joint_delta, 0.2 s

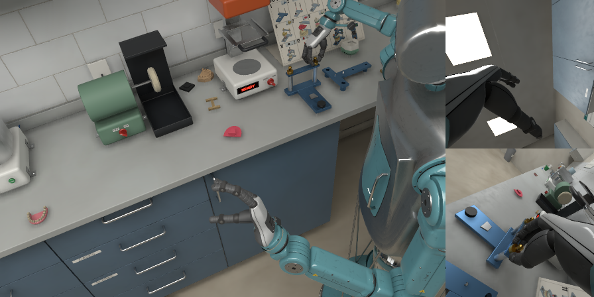R joints -42 60 63 80 101 -83 -65, 252 -637 1021, -1 -1 -100, 87 49 -1, 18, tips 14 30 124, 24 62 124, 7 63 124. L joints 4 7 -2 119 3 21 -2, 498 217 1237, 97 -6 22, 23 9 -97, 96, tips 15 12 123, 21 -106 124, 4 -106 125. Torso joints 385. Base. Camera 328 694 1899, 19 -68 -71, -98 -13 -14

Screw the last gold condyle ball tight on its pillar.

R466422540641371610794485t503510498i500498499m500498499 L501500500499500500500500 B500500500
